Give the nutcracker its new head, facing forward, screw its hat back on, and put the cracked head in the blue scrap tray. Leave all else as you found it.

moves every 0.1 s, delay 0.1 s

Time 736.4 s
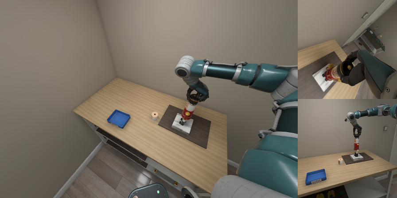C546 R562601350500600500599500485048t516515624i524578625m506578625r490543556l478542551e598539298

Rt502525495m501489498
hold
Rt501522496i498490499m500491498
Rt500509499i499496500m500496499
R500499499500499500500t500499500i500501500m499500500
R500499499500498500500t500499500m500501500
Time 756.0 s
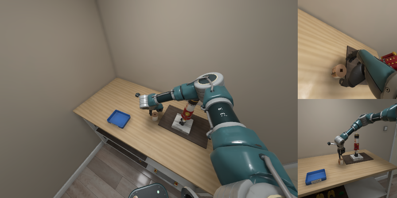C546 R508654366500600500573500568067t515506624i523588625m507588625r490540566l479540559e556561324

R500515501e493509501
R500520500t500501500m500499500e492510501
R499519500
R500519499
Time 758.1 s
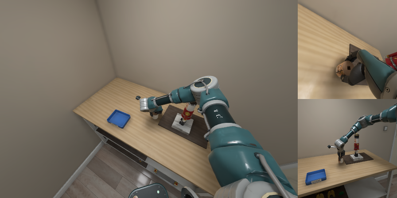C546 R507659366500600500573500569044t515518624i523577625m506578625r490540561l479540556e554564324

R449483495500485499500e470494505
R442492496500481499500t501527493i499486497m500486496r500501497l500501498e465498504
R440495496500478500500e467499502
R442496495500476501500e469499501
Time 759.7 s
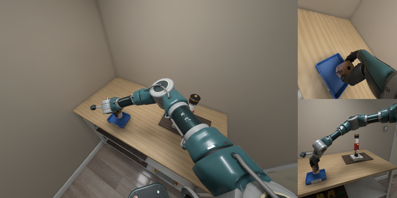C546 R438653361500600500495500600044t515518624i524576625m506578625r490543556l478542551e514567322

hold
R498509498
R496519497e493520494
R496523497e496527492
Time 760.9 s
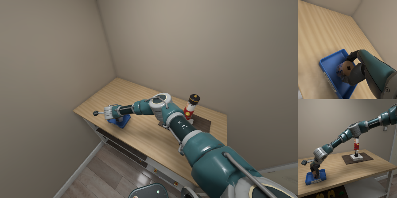C546 R436666361500600500495500600044t515518624i524576625m507578625r490543556l478542551e513582318

hold
Rt502519497i498491499m500490498
Rt500506499i499497499m500497499
Rt500499500i500501500m500501500
R500501498t500499500i500501500m500501500
R500498498t500499500i500502500m500502500
R500487499t500498500i500502500m500502500
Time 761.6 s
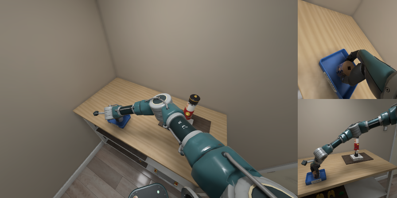C546 R436666361500600500495500600048t515515624i524578625m507579625r490543556l478542551e513583317

R500474499t500494500i500506500m500506500r500499501l500499501
R501461497t500491500i500507500m500507500r500499502
R501453495t500494500m500504500r500498506l500499504e511474510
R503451490i500503500r500499504l501499504e511471510
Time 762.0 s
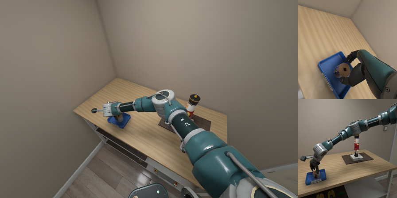C546 R437656360499600500495500600059t515510624i524583625m507585625r490542557l478541551e516578320

R505454485r500497504l501499506e511471509
R506463485r500498503e511480506
R505474487r500499503l500499504e508486504
R503487491l500500502e504492502
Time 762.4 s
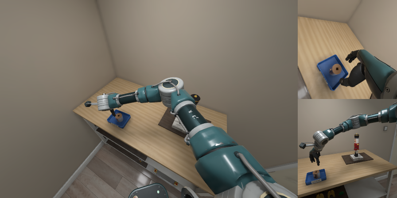C546 R439637356499600500495500600064t515507624i524586625m507586625r490539562l479540557e522566324

R501495496500500499500r500500502e501499500
Rr500501502e499501499
hold
R499500498
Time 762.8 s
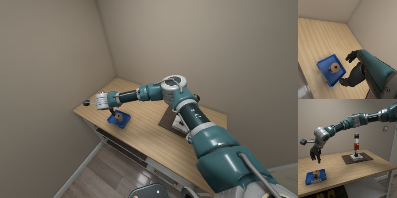C546 R440634354500600500495500600064t515507624i524586625m507586625r490539565l478539559e523565324

hold
hold
hold
hold
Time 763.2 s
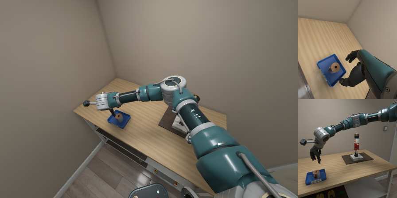C546 R440635354500600500495500600064t515507624i524586625m507586625r490540566l478539559e523565324

hold
hold
hold
hold
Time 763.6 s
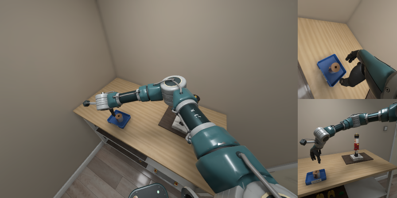C546 R439635354500600500495500600064t515507624i524586625m507586625r490540566l478539559e523565324

done
